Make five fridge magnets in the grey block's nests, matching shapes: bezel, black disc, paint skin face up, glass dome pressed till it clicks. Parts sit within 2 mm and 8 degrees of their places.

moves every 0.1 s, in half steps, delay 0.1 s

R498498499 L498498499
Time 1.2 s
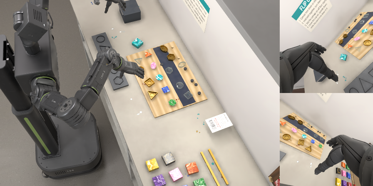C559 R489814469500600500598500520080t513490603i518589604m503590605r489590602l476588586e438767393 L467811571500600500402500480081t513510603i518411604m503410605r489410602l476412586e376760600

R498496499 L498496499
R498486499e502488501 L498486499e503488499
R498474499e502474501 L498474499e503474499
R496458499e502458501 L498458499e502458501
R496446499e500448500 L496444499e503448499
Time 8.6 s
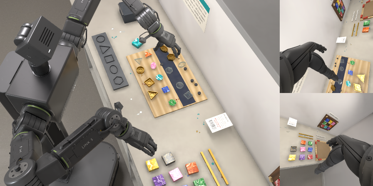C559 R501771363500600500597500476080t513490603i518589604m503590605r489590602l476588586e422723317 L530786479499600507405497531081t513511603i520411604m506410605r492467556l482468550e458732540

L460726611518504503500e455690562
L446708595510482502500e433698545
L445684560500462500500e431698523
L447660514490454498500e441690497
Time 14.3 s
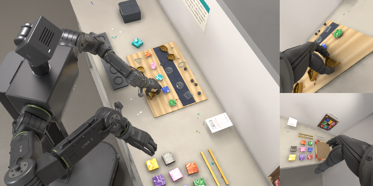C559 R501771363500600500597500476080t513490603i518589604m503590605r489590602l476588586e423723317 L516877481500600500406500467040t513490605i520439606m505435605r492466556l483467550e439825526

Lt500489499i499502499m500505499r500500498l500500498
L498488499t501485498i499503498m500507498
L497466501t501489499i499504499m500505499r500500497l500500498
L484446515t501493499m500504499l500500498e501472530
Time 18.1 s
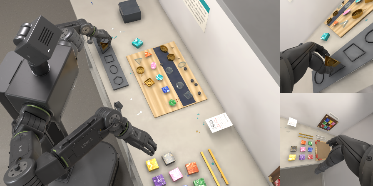C559 R501771364500600500597500476080t513490603i518589604m503590605r489590602l476588586e423723317 L447868561501600500407501463036t513487604i520440606m505437605r491464547l482465543e367801514

L497510503500504500500e504504501
L493520506500506500500e507512498
L493530506e511522494
L494532504e511528489
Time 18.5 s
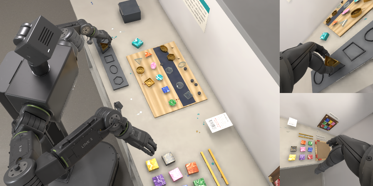C559 R501771364500600500597500476080t513490603i518589604m503590605r489590602l476588586e423723317 L447869561501600500406501465036t513487604i520440606m505437605r491464547l482465543e367802514

L497528501e511526489
L497524501t500493499i499504499m501503499
L500516500t500498500i500501500m500501500
Lt500501500i500499500m500499500
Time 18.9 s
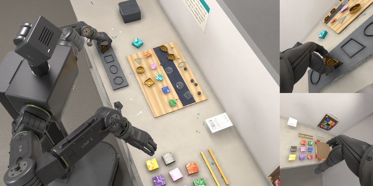C559 R501771364500600500597500476080t513490603i518589604m503590605r489590602l476588586e423723317 L447874561501600500406501466036t513487604i520440606m505437605r491464547l482465543e369806512

L500504500t500501500i500499500
L498502499t500502500i500498500m500498500
Lt500502500i500497500m500497500
Lt500504500i499495500m500495500
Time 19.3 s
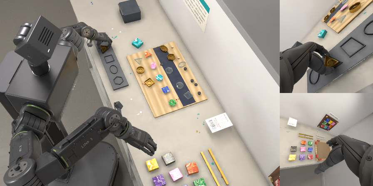C559 R501771364500600500597500476080t513490603i518589604m503590605r489590602l476588586e423723317 L447875561501600500406501465041t513490605i521437606m504435605r491464547l482465543e369806512

Lt500502500
Lt501500500i500495500r500501502l500500501
Lt500499500r500502503l501502503
Lt500498500i500498500m501500500r500503504l501502504
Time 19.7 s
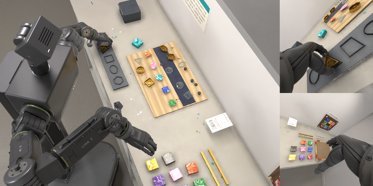C559 R501771364500600500597500476080t513490603i518589604m503590605r489590602l476588586e423723317 L447875561501600500406501465047t513492605i520432606m504431605r491465548l482465544e369806512

Lr500501504l500501502
Lr500500503l500500501
Lr500499503l500500501
Lr500500502
